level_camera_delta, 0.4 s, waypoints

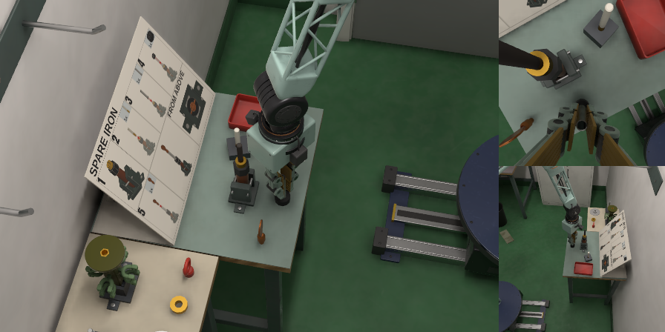R 6 1609 905, 0 100 0, 74 0 67, 15. Camera 1675, -4 86 51, 100 4 0

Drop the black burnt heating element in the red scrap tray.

R500500500500500500519
